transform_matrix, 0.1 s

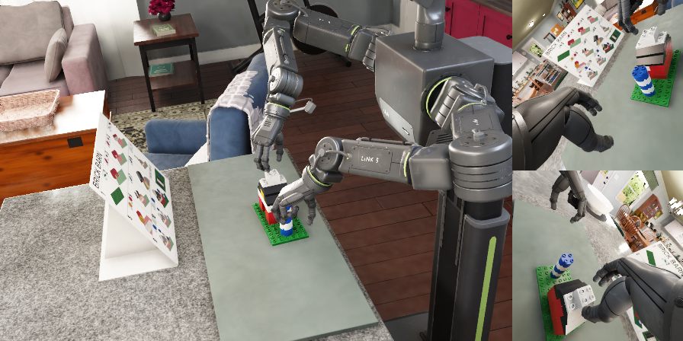R 440 -44 170, 0 1 -100, 77 64 0, 44, tips 12 11 104, 20 67 105, 5 68 105, -8 34 53, -18 33 47. L 442 190 150, 0 0 -100, -88 48 0, 44, tips 13 -11 104, 20 -68 105, 6 -68 105, -8 -33 55, -18 -33 50. Base. Camera 670 1156 853, -13 -86 -50, -97 21 -9
right matrix: -0.641 0.767 -0.002 0.440 0.767 0.641 0.006 -0.044 0.006 0.002 -1.000 0.170; gripper: 0.044; thumb: 0.012 0.011 0.104; index: 0.020 0.067 0.105; middle: 0.005 0.068 0.105; ring: -0.008 0.034 0.053; little: -0.018 0.033 0.047
left matrix: -0.477 -0.879 -0.002 0.442 -0.879 0.477 -0.003 0.190 0.003 0.001 -1.000 0.150; gripper: 0.044; thumb: 0.013 -0.011 0.104; index: 0.020 -0.068 0.105; middle: 0.006 -0.068 0.105; ring: -0.008 -0.033 0.055; little: -0.018 -0.033 0.050
base: 0.000 0.000 0.000

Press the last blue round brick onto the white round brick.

right matrix: -0.550 0.835 -0.003 0.441 0.835 0.550 -0.003 -0.123 -0.001 -0.004 -1.000 0.165; gripper: 0.045; thumb: 0.012 0.010 0.104; index: 0.020 0.068 0.105; ring: -0.008 0.034 0.055; little: -0.018 0.033 0.048
left matrix: -0.477 -0.879 -0.002 0.442 -0.879 0.477 -0.002 0.189 0.003 0.001 -1.000 0.150; ring: -0.008 -0.034 0.055
